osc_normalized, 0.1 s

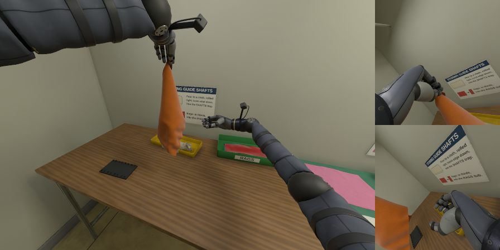R 756 -99 1108, -13 97 -21, 99 14 0, 34, tips 15 22 124, 21 71 126, 4 71 125, -13 72 121, -27 74 110. L 683 61 1411, 64 2 -77, -77 -2 -64, 0, tips 11 -43 124, 20 -47 125, 4 -53 127, -13 -47 122, -28 -49 110. Base. Head 0 26. Camera 142 -1 1399, 90 0 -44, 0 -100 0

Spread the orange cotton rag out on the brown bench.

[0.000, 0.000, 0.000, 0.000, 0.000, 0.000, 0.28, 0.000, 0.000, 0.000, 0.000, 0.000, 0.000, 0.000, 0.000, 0.000, 0.000, 0.000, 0.000, 0.000, 0.000, 0.000, -0.015, 0.001, -0.006, -0.003, 0.006, -0.064, 1.00, 0.000, 0.000, 0.000, 0.000, 0.000, 0.000, 0.000, 0.000, 0.000, 0.000, 0.000, 0.000, 0.000, 0.000, 0.000, 0.000, 0.000, 0.000, 0.000, 0.000]
